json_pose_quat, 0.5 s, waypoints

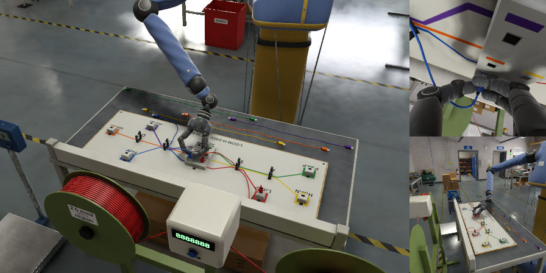R 798 -430 68, 73 -25 -63, 11 96 -25, 0, tips 0 -12 159, 15 -1 157, -15 19 162. Base. Camera 1975 -197 1184, -76 -10 -64, -13 99 0
{"arm": {"position": [0.798, -0.430, 0.068], "rotation": [0.405, 0.000, 0.904, -0.140], "gripper": 0.000, "thumb": [0.000, -0.012, 0.159], "index": [0.015, -0.001, 0.157], "middle": [-0.015, 0.019, 0.162]}, "base": [0.000, 0.000, 0.000]}

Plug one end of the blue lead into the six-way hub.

{"arm": {"position": [0.796, -0.428, 0.064], "rotation": [0.416, -0.017, 0.899, -0.138], "thumb": [0.000, 0.007, 0.146], "index": [0.015, -0.010, 0.150], "middle": [-0.015, -0.004, 0.149]}}
